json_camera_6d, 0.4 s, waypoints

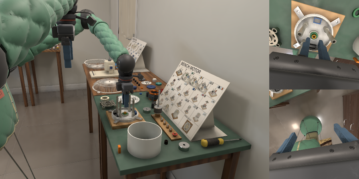R -228 -103 744, -3 94 35, 22 35 -91, 110. L -46 72 1081, -3 94 35, 30 34 -89, 24. Camera 540, 3 -94 -35
{"right": {"position": [-0.228, -0.103, 0.744], "rotation": [0.975, -0.050, 0.215, 0.219, 0.348, -0.911], "gripper": 0.110}, "left": {"position": [-0.046, 0.072, 1.081], "rotation": [0.953, -0.082, 0.291, 0.301, 0.344, -0.889], "gripper": 0.024}}

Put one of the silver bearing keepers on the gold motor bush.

{"right": {"position": [-0.229, -0.103, 0.744], "rotation": [0.975, -0.051, 0.215, 0.220, 0.349, -0.911], "gripper": 0.110}, "left": {"position": [-0.013, 0.002, 1.081], "rotation": [0.953, -0.083, 0.291, 0.302, 0.345, -0.889], "gripper": 0.060}}
